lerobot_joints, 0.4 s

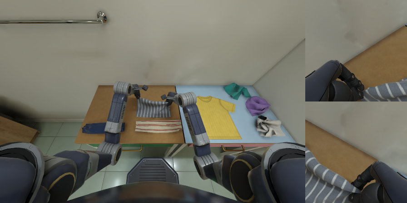R joints 18 15 -31 101 8 -75 20, 506 -105 859, 0 20 -98, 100 0 0, 0, tips 15 36 125, 25 48 125, 8 49 126, -10 43 56, -22 41 51. L joints -8 24 -4 93 0 -80 14, 550 104 885, 0 -12 -99, -100 -1 0, 0, tips 15 -38 126, 24 -50 126, 6 -50 126, -10 -43 56, -22 -42 51. Torso joints 597. Base. Head 0 54. Camera 106 0 1448, 58 0 -82, 0 -100 0
{"right_j1.pos": 17.8, "right_j2.pos": 14.9, "right_j3.pos": -31.3, "right_j4.pos": 100.8, "right_j5.pos": 7.9, "right_j6.pos": -74.9, "right_j7.pos": 19.8, "right_grip.pos": 0, "right_thumb_x.pos": 14.7, "right_thumb_y.pos": 36.3, "right_thumb_z.pos": 125.3, "right_index_x.pos": 24.5, "right_index_y.pos": 47.9, "right_index_z.pos": 125.0, "right_middle_x.pos": 7.7, "right_middle_y.pos": 49.0, "right_middle_z.pos": 126.3, "right_ring_x.pos": -10.0, "right_ring_y.pos": 42.9, "right_ring_z.pos": 55.8, "right_little_x.pos": -21.6, "right_little_y.pos": 41.4, "right_little_z.pos": 50.8, "left_j1.pos": -7.9, "left_j2.pos": 23.9, "left_j3.pos": -3.6, "left_j4.pos": 93.5, "left_j5.pos": -0.4, "left_j6.pos": -79.9, "left_j7.pos": 14.3, "left_grip.pos": 0, "left_thumb_x.pos": 15.1, "left_thumb_y.pos": -38.2, "left_thumb_z.pos": 125.7, "left_index_x.pos": 24.3, "left_index_y.pos": -49.8, "left_index_z.pos": 125.6, "left_middle_x.pos": 6.2, "left_middle_y.pos": -50.1, "left_middle_z.pos": 126.0, "left_ring_x.pos": -9.9, "left_ring_y.pos": -43.1, "left_ring_z.pos": 55.8, "left_little_x.pos": -21.8, "left_little_y.pos": -41.9, "left_little_z.pos": 51.2, "t1.pos": 596.6, "forward.pos": 0.0, "left.pos": 0.0, "turn_left.pos": 0.0, "pan.pos": 0.1, "tilt.pos": 54.5}

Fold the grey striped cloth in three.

{"right_j1.pos": 17.4, "right_j2.pos": 16.4, "right_j3.pos": -30.9, "right_j4.pos": 95.6, "right_j5.pos": 8.6, "right_j6.pos": -70.9, "right_j7.pos": 19.4, "right_grip.pos": 0, "right_thumb_x.pos": 15.8, "right_thumb_y.pos": 49.4, "right_thumb_z.pos": 121.6, "right_index_x.pos": 22.4, "right_index_y.pos": 42.6, "right_index_z.pos": 122.8, "right_middle_x.pos": 6.0, "right_middle_y.pos": 42.1, "right_middle_z.pos": 122.7, "right_ring_x.pos": -10.2, "right_ring_y.pos": 43.2, "right_ring_z.pos": 55.5, "right_little_x.pos": -21.2, "right_little_y.pos": 41.3, "right_little_z.pos": 50.8, "left_j1.pos": -7.7, "left_j2.pos": 25.9, "left_j3.pos": -3.5, "left_j4.pos": 85.0, "left_j5.pos": -0.2, "left_j6.pos": -73.2, "left_j7.pos": 14.1, "left_grip.pos": 0, "left_thumb_x.pos": 15.5, "left_thumb_y.pos": -52.9, "left_thumb_z.pos": 120.6, "left_index_x.pos": 22.8, "left_index_y.pos": -43.9, "left_index_z.pos": 122.9, "left_middle_x.pos": 5.8, "left_middle_y.pos": -43.5, "left_middle_z.pos": 122.9, "left_ring_x.pos": -10.0, "left_ring_y.pos": -43.4, "left_ring_z.pos": 55.6, "left_little_x.pos": -21.1, "left_little_y.pos": -41.1, "left_little_z.pos": 51.8, "t1.pos": 596.6, "forward.pos": 0.0, "left.pos": 0.1, "turn_left.pos": 0.0, "pan.pos": 0.0, "tilt.pos": 54.5}
